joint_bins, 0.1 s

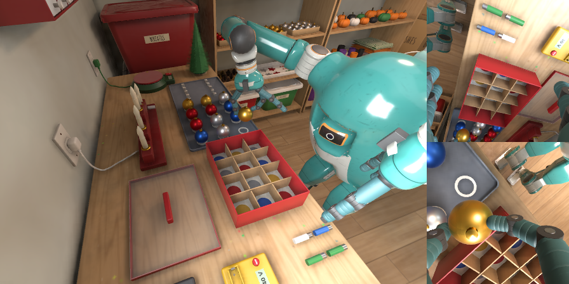R joints 120 75 -66 122 124 -93 -65, 363 -142 134, -19 12 -97, -77 59 22, 94, tips 0 -62 146, 12 -4 137, -12 103 128. L joints 39 132 12 117 -36 78 57, 370 251 221, 9 -24 -97, 95 33 1, 126, tips 0 75 145, 12 -74 147, -12 -74 147. Torso joints 382. Base. Camera 655 364 534, -20 -70 -69, -95 30 -4

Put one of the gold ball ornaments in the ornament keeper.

129 116 128 121 123 125 119 160 128 128 128 128 128 128 128 128 128 128 128 128 128 128 128 128 255 128 128 128 128 128 128 128 128 128 128 128 128 128
